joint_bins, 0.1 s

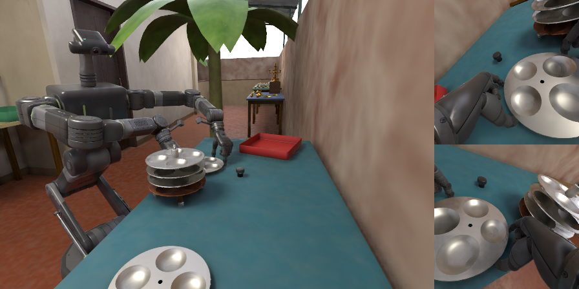R joints 92 -2 -98 95 -136 92 -57, 478 129 14, 7 20 -98, 95 -32 0, 49, tips 13 3 124, 14 90 125, 6 44 73, -10 40 64, -22 39 58. L joints 93 69 -96 99 90 -40 13, 541 308 14, -7 -19 -98, -95 33 0, 54, tips 13 -1 124, 14 -96 125, 6 -44 72, -10 -41 65, -22 -39 58. Torso joints 177. Base. Camera 1149 -514 407, -57 76 -30, 81 59 -3

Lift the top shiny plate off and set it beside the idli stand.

128 130 128 132 128 129 129 143 128 127 128 128 129 128 128 128 128 128 128 129 128 128 129 128 128 129 125 132 127 123 140 128 129 128 128 128 128 128 128 128 128 128 128 128 128 128 128 128 128 128
